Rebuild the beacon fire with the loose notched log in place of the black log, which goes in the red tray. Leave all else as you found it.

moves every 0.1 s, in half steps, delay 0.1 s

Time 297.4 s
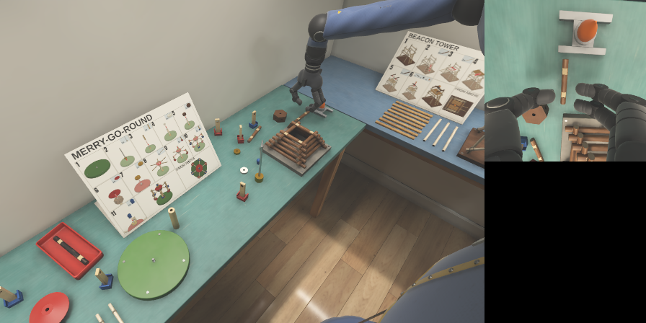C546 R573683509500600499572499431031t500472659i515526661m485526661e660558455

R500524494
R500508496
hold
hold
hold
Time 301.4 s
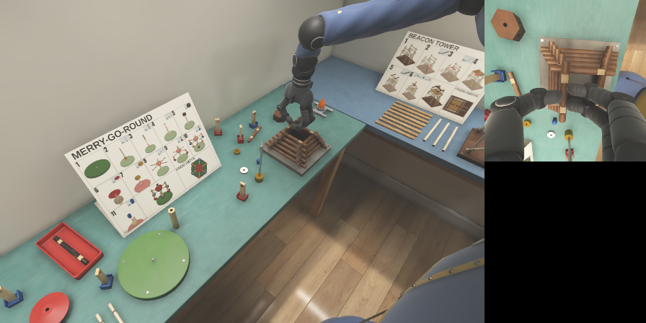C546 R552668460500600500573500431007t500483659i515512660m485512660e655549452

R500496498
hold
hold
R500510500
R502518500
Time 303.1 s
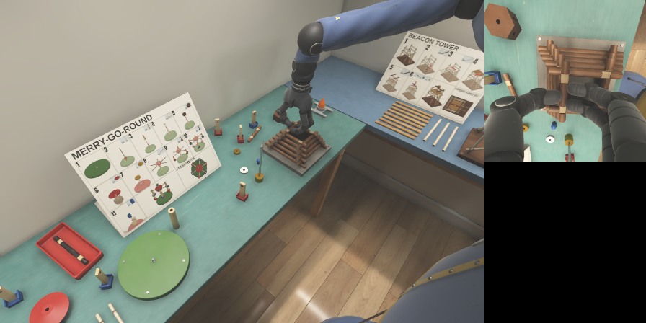C546 R552672460500600500573500431008t500482659i515512660m485512660e655552453

Rt500496500i500505500m500505500
R498494498t500493500i500509500m500510500
R496472498502498500500t500492500i500512500m500512500
R488450502i500509500e490472490
R459450516500492500500t500497500e459470486
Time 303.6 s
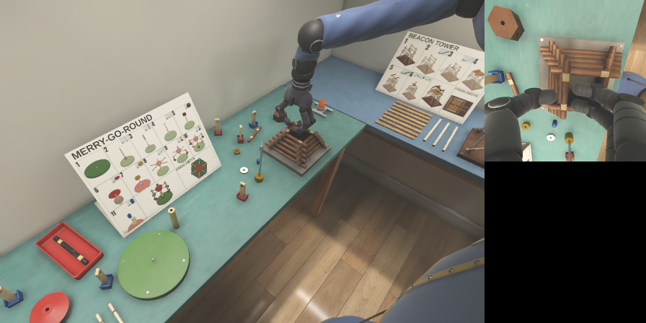C546 R551669461500600500573500432027t500474659i515523660m485523660e655551452

R425462531500486500500e423484485
R405480540500482498500
R402494542500480500500t500501500
R402506542502480502500
R409516539502482502500
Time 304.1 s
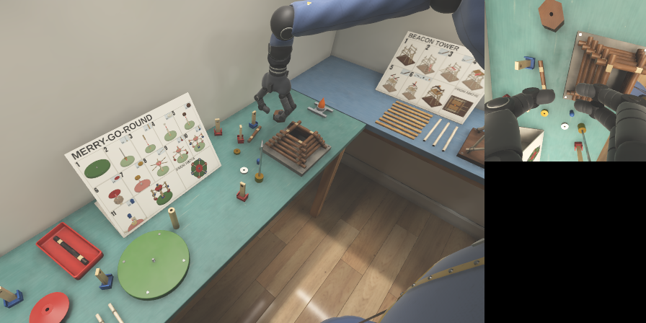C546 R527663472500600499584499445031t500472659i515526660m485526661e630547447

R429548529502486500500
R457580518504490502500
R480596507e468564507
R496592502e482558509
R502572498502500502500
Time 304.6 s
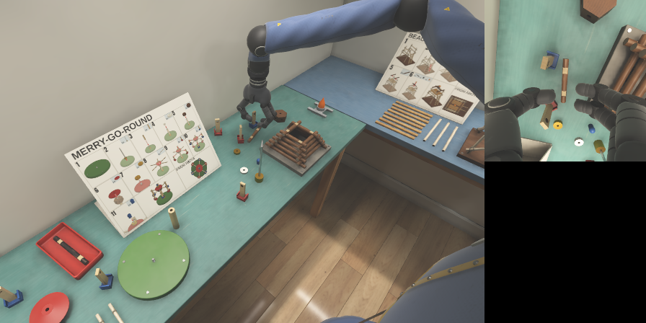C546 R516681477501600499588499452031t500473659i515526660m485526661e616558445

R502552496
R500524496
R500508496
hold
hold
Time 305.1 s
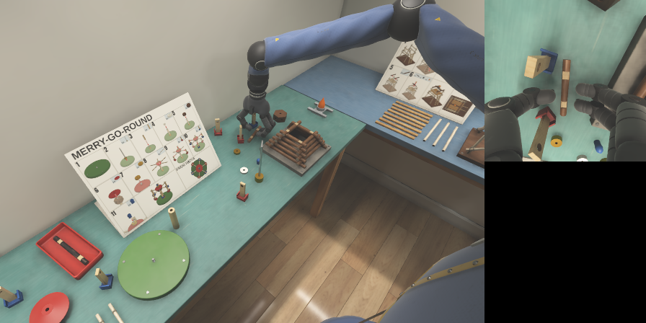C546 R516691477500600500588500452031t500473659i515526660m485526661e615565447

hold
R502512498t500505500i500495500m500494500
R504524498
R502518498i500495500
Rt500503500i500495500m500494500
Ri500495500m500494500
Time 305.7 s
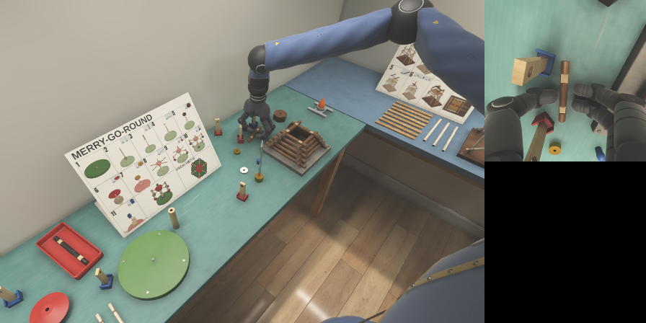C546 R517695477500600500588500452021t500477659i515521660m485521661e615567447

Rt500503500i500495500m500494500
Rt500504500i500495500m500494500
Rt500504500i500495500m500494500
Rt500504500i500495500m500494500
Rt500501500i500495500m500498500
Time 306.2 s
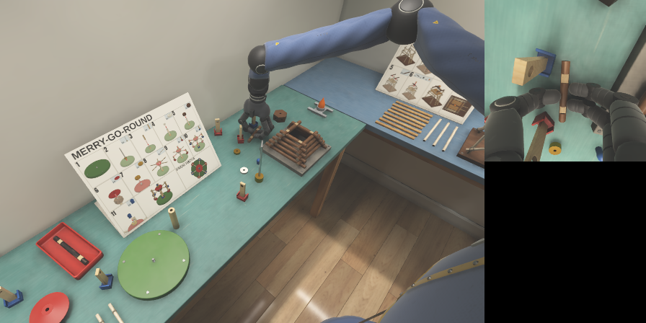C546 R517695477500600500588500452009t500482659i515514660m485513661e615567447

Rt500500499i500499500m500499499
Rt500503498i500499499m500497498
Rt500505497i500498498m500496498
Rt500504498m500497498
Rt500505498i500497499m500496498
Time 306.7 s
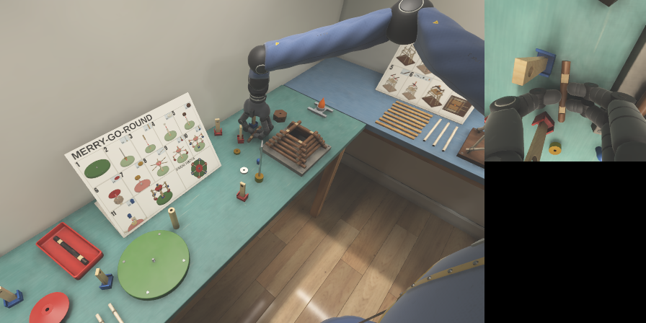C546 R517694477500600500588500452007t500482659i515512660m485511661e615567447

R500494498t500505497i500497498m500495498
R500474498t500506497
R500448496
R500422496t500507496i500496498m500494497
R502406496
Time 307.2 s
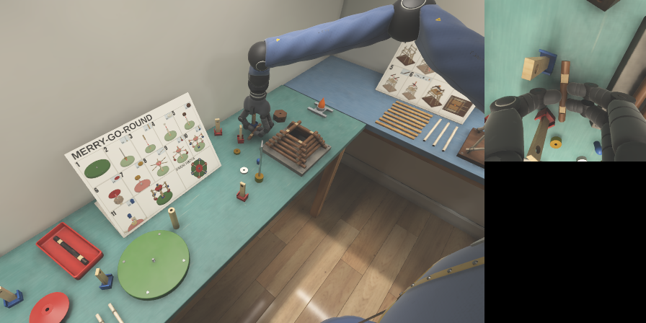C546 R517690477500600500588500452006t500482659i515512660m485511661e616564447

R506400494e506446488
R516400489500502498500e514446489
R539420476500506498500e540456500
R563446462498510498500e564466510
R580470451498514500500e583478517
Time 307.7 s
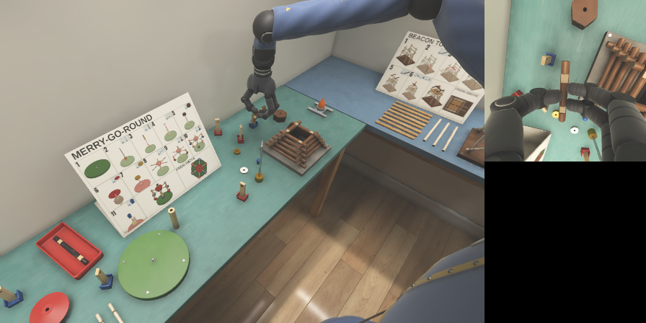C546 R523664473500600501586501449006t500482659i515512660m485511661e628547446

R588490445498514500500
R590498445498516498500
R588500447498516498500
R588500445498516498500
R588500445498514498500e580504509
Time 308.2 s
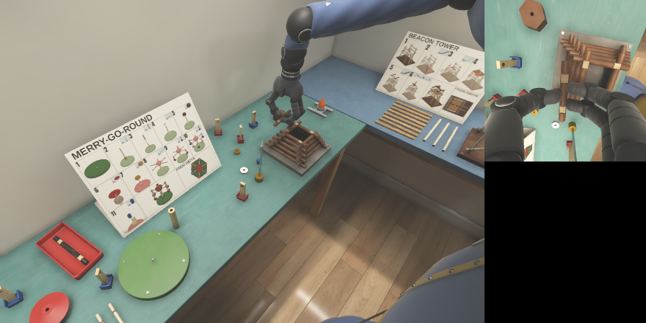C546 R546662459499600501578501438006t500482659i515512660m485511661e654545450

R582504447498510498500e572502505
R572510453498508498500
R547524468498506498500
R519532485
R504524494
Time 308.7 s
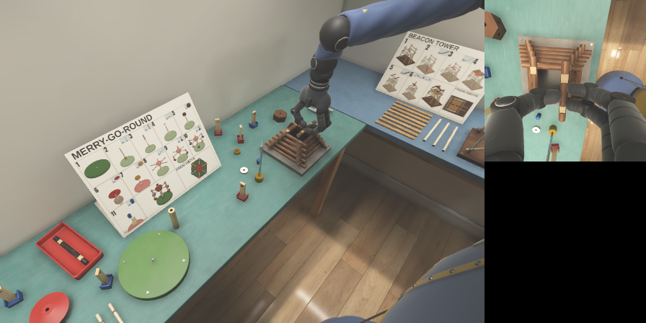C546 R564664449499600501573501432006t500482659i515512660m485511661e667546451

hold
hold
hold
hold
hold
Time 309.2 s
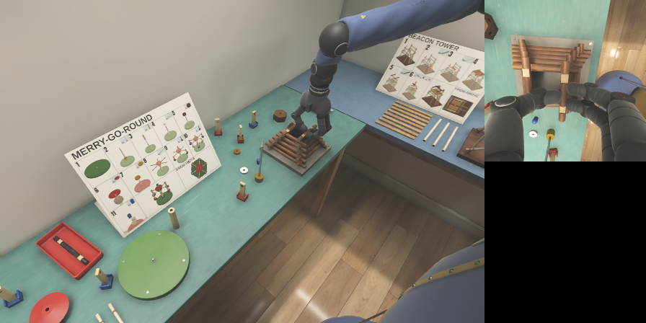C546 R565668448500600500573500431006t500482659i515512660m485511661e667548452

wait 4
R498498498
hold
hold
hold
R500508498
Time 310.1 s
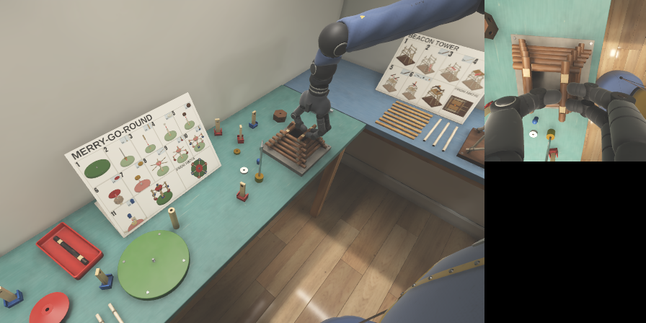C546 R564668448500600500573500431006t500482659i515512660m485511661e667548452

R498520498
R498520498
R500510498
R500504498
hold
